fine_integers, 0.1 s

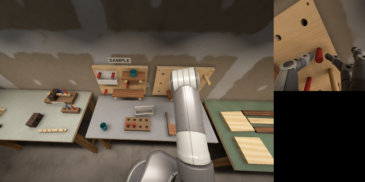R 773 189 402, 90 44 2, 21 -45 87, 36, tips 0 -30 176, 30 107 170, 0 29 178, -30 113 167. Base. Head 28 50. Camera 8 193 1045, 57 30 -77, 47 -88 0
77319,18943,40233,14249,13375,19009,3638,0,-3045,17562,3034,10671,16998,0,2923,17811,-3034,11263,16706,0,0,0,4885,8739

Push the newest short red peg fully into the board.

75253,17970,40117,14248,13372,19008,4144,0,-3368,17550,3034,12271,15898,0,3129,17805,-3034,11835,16240,0,0,-1,4882,8738
